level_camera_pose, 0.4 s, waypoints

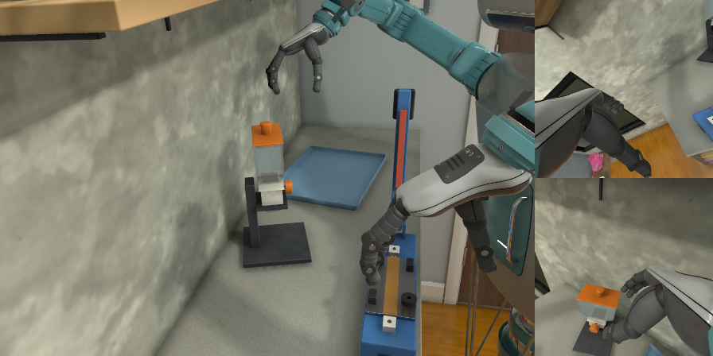R 41 259 931, -8 87 -48, -99 -1 15, 70, tips 15 4 125, 22 89 126, 4 89 126. L 146 303 377, 0 100 0, 100 0 -2, 96, tips 15 12 123, 21 -106 124, 4 -106 125. Base. Camera 619, -3 45 89, 100 7 0
R510565483492587452401499515070t500500500i500500500m500500500 L537576344500600500600500498096t500500500i500500500m500500500 B500500500

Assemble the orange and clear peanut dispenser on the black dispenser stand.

R512564484492587452401499515070 L536576344
